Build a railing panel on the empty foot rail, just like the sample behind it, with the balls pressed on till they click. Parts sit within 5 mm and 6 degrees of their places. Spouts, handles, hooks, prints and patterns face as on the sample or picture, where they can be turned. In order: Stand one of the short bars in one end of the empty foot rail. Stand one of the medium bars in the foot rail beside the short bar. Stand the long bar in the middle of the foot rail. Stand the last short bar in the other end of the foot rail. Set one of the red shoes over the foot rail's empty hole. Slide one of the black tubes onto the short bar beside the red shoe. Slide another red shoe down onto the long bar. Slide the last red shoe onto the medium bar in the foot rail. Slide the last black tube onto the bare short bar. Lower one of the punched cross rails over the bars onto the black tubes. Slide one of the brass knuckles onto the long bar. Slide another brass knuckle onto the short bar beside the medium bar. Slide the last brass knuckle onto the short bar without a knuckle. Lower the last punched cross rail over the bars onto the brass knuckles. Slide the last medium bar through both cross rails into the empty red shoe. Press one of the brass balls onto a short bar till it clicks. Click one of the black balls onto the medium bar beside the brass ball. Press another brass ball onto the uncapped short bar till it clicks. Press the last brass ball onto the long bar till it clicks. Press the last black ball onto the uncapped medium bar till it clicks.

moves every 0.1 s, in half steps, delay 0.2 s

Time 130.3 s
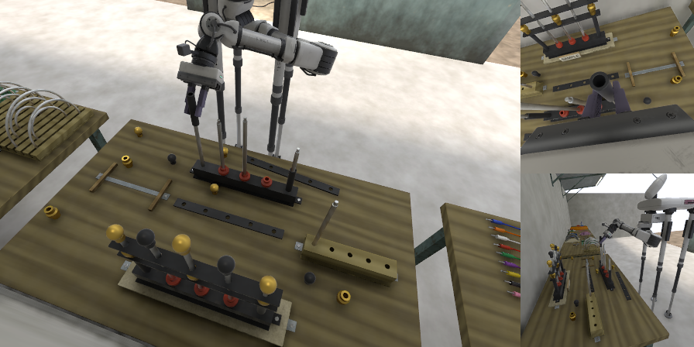C552 R460616390478570432405500530021e556603451

R499504498
R500506500
R501506502
hold
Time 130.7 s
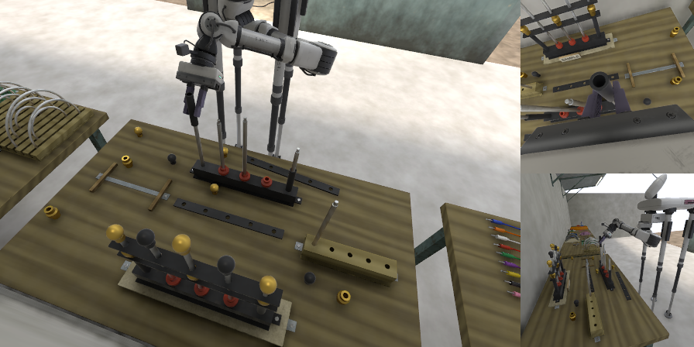C552 R460616389478570432405500530021e556603451

hold
hold
R500512500
R500526500
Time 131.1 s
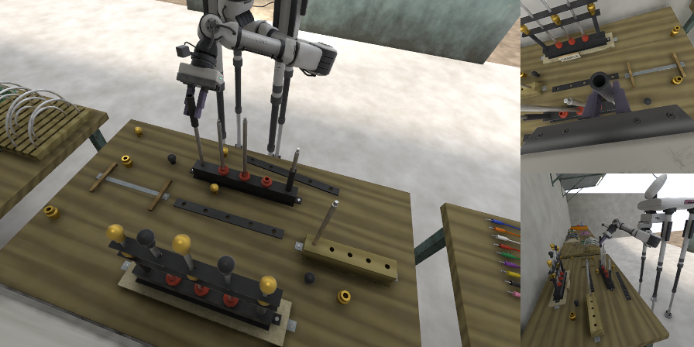C552 R460617390478570432405500530021e556604451

R500550500
R501572502
R501590502
R501600502
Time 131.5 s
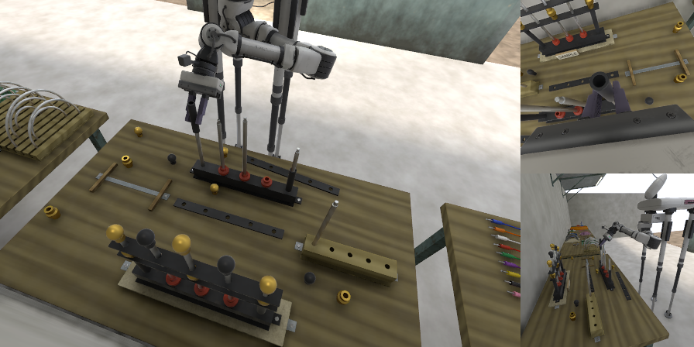C552 R460627389479570432405500530021e557610452

R501604502
R501602502
R501594502
R501582502
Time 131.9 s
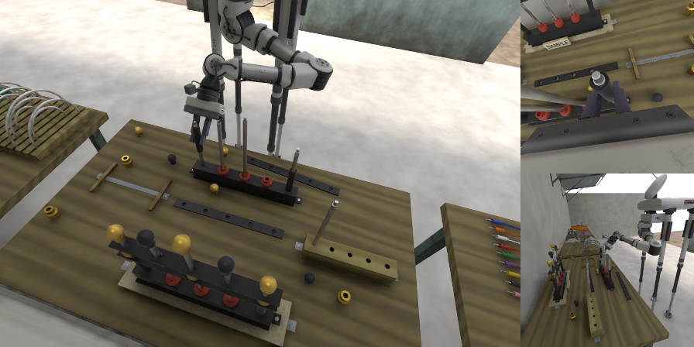C552 R461649389479570432404500530021e558623457

R501558502
R501536502
R501516502
hold
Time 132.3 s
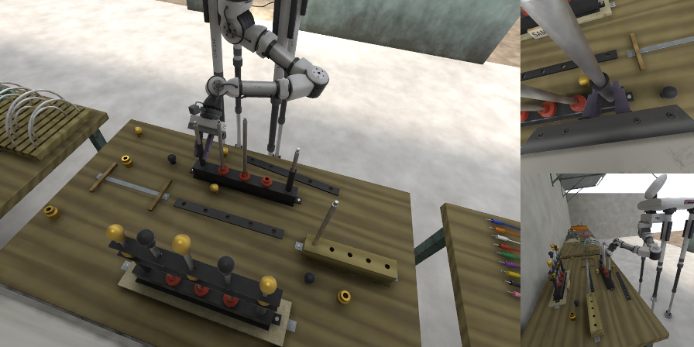C552 R461662389479570432404500530021e558631460

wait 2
R501502502
hold
R500502500
hold
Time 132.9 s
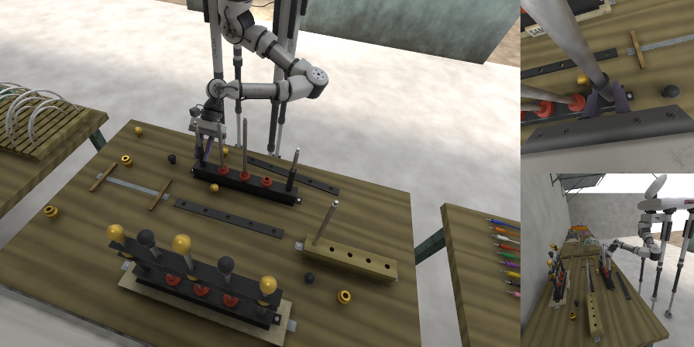C552 R461663389479569431404500530021e558631460

R500502500501500502500
hold
hold
hold
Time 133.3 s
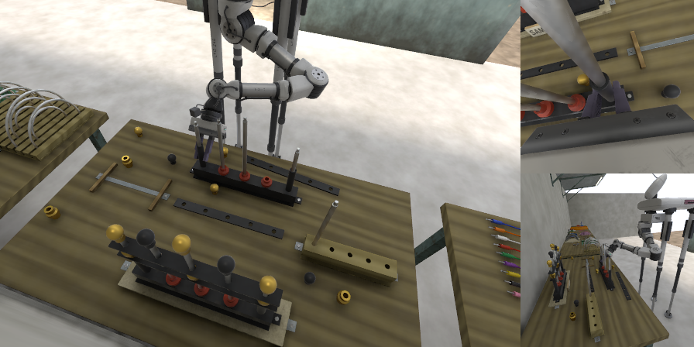C552 R461663389478569431404499530021e558631461

R500502500500500500521
hold
hold
hold
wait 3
